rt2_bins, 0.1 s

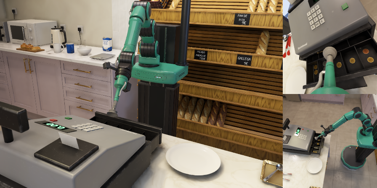R 711 172 114, 74 20 -64, -14 -89 -44, 40. Camera 1463 707 551, -82 -44 -36, -48 88 1

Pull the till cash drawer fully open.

0 123 131 116 127 130 130 0
